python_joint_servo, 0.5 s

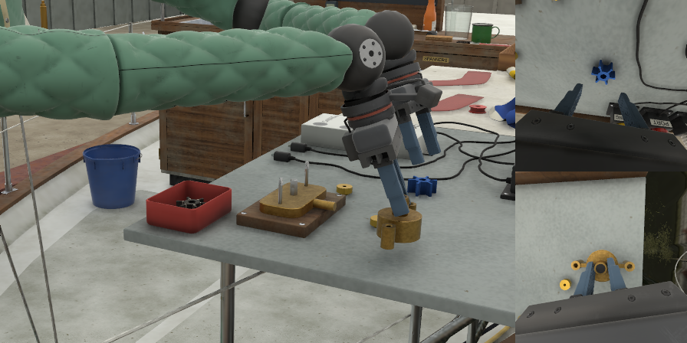R joints 66 33 -75 86 -125 74 47, 934 -116 80, 37 3 -93, 9 -100 0, 23. L joints 63 35 -70 88 -126 74 35, 929 180 73, 39 -10 -92, 24 97 0, 66. Torso joints 771. Camera 1072 -1118 424, -31 90 -29, 94 33 2
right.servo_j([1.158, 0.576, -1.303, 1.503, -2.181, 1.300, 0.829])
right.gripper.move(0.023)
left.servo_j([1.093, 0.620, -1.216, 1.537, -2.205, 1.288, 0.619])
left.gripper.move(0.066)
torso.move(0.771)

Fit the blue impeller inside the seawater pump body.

right.servo_j([1.159, 0.578, -1.302, 1.508, -2.182, 1.301, 0.830])
right.gripper.move(0.000)
left.servo_j([1.049, 0.608, -1.233, 1.509, -2.253, 1.239, 0.629])
